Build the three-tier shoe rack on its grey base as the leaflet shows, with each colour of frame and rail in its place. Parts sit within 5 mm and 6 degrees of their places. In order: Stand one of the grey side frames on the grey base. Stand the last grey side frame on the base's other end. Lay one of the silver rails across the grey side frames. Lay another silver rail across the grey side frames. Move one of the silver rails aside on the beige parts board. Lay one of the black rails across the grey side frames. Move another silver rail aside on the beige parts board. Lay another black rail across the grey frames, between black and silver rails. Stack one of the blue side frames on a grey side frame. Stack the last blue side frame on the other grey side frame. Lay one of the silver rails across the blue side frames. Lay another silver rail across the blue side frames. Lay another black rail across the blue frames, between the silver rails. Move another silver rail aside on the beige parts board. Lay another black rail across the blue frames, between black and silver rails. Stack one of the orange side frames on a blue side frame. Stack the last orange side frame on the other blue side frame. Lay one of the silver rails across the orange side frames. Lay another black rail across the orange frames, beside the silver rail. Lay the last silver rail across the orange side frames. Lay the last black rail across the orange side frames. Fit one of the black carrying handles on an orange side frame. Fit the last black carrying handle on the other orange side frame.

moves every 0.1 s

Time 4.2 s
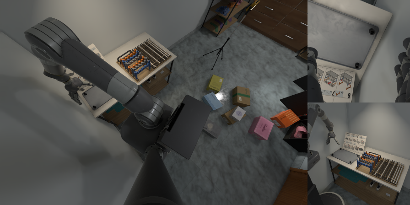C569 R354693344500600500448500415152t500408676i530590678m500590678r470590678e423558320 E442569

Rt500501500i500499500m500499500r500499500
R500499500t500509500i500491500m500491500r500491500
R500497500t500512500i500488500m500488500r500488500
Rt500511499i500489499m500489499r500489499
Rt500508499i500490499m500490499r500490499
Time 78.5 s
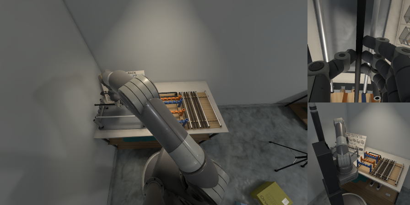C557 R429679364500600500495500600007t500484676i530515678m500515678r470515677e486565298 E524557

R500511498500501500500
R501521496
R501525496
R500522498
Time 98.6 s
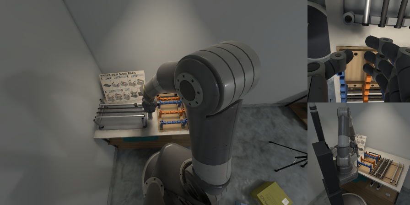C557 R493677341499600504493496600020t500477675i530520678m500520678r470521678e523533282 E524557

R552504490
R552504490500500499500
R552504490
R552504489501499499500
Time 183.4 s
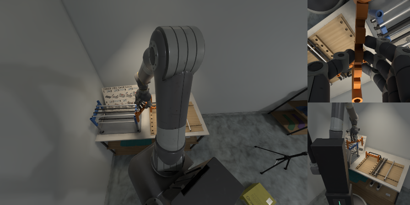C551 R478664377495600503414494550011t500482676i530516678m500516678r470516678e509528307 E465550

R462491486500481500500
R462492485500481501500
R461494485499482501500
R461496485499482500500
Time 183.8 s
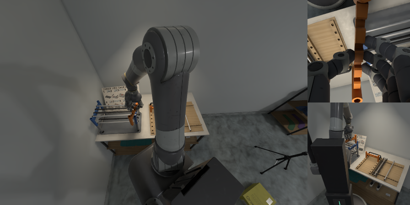C551 R459661369494600502402494520011t500482676i530516678m500516678r470516678e506528306 E465550

R461497486500482500500r500490496
R464498486500483501500
R471499488500487501500
R480500492500491500500
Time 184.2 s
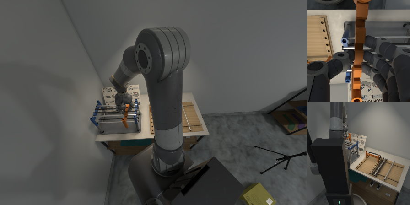C551 R444660363494600500400494497011t500482676i530516678m500516678r470516678e502529308 E465550

R489500496500495500500
hold
R500499500500500501500
hold
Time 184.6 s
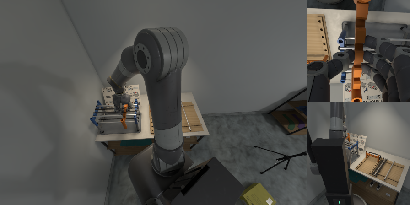C551 R442660363494600500400494494011t500482676i530516678m500516678r470516678e501529308 E465550

R501500502
R505501511
R509502522
R512503533499500501500
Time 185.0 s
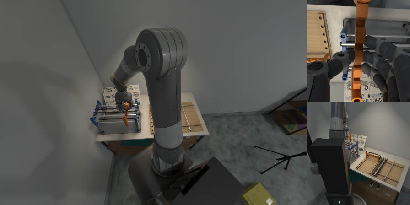C551 R445661369494600500400494494011t500482676i530516678m500516678r470516678e502530311 E465550

R515504540
R517504544
R517504543
R514505537501500501500
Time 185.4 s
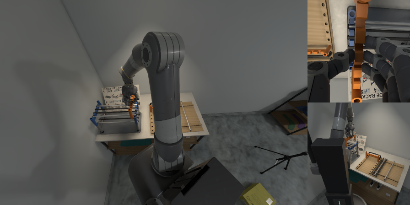C551 R452663388493600499400493494011t500482676i530516678m500516678r470516678e503535322 E465550

R511506529
R506509517
R503512507e503507512
R501514502e502506510
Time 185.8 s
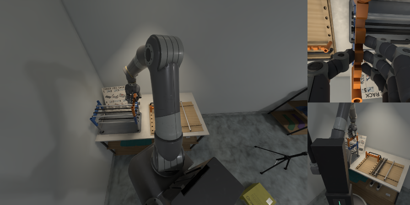C551 R454668395492600499400492494011t500482676i530516678m500516678r470516678e505539329 E465550

R500513500
R500513499
R500512499
R500507500
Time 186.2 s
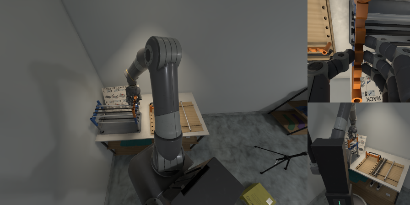C551 R454673394492600500400492494011t500482676i530516678m500516678r470516678e504541333 E465550

R500502500
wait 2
R500501500t500507498i500496499m500496499r500495499
Rt500499500i500499500m500499500r500499500
Rt500498500i500502500m500502500r500502500
Rt500497500i500503500m500503500r500503500
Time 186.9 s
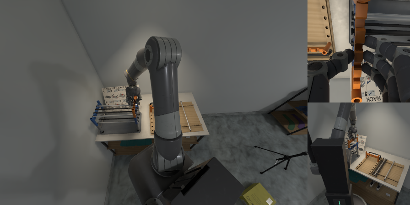C551 R454673395492600500400492494014t500480676i530518678m500517678r470517679e504541333 E465550

Rt500497500i500504500m500504500r500504500
Rt500497500i500504500m500504500
Ri500502500m500502500r500503500
hold
hold
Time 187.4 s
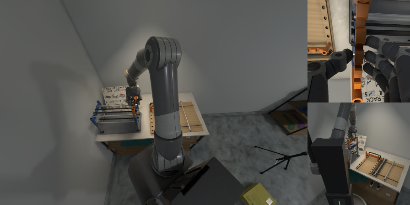C551 R454673394492600500400492494021t500477676i530521678m500521678r470521679e504541333 E465550

Rt500499500
R500493500
R500482500
R500472500500501500500
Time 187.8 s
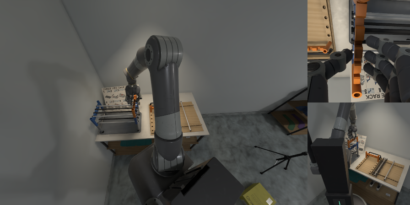C551 R454670394492600500400492494021t500476676i530521678m500521678r470522679e505540331 E465550

R501465500500504500500
R505464502499509500500t500501500r500499500
R510467506499514500500
R515478509499517500500
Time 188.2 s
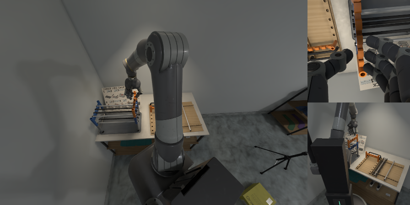C551 R456655396492600501401492507021t500477676i530521678m500521678r470521679e506535323 E465550

R518492510499518500500
R520504512500519499500
R523513513500519499500
R524521514500518500500
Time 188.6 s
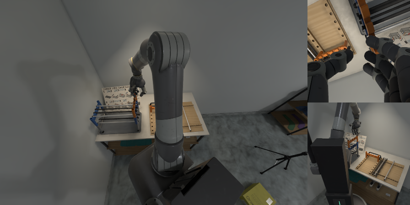C551 R467656402493600503408493538021t500477676i530521678m500521678r470521679e507535323 E465550

R526527515500518500500
R527532515500518500500
R527536515500519500500
R528538515500519500500
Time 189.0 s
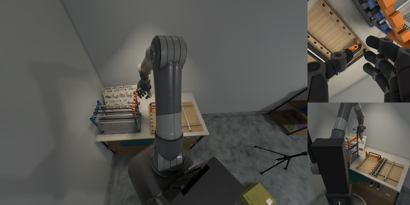C551 R478671408494600504423493563021t500477676i530521678m500521678r470521679e508540331 E465550

R529539516501518499500
R529539516501518499500
R528539516501518500500
R528540516500518500500
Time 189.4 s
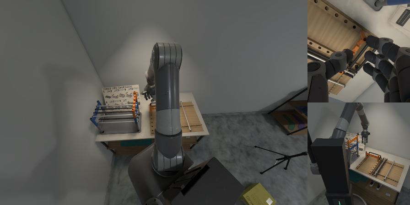C551 R491689416496600505443494582021t500477676i530521678m500521678r470521679e509549342 E465550

R529540516500519500500
R528540516501519500500
R528539516501518500500
R528538515501518500500
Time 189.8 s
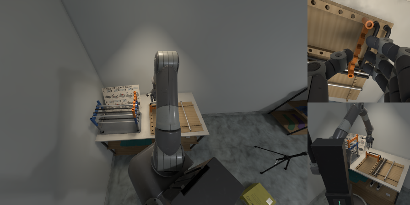C551 R504706423497600505469494595021t500477676i530521678m500521678r470521679e511561354 E465550

R528538515501518499500
R524533513501515499500
R517525510501512500500
R511514506501508500500
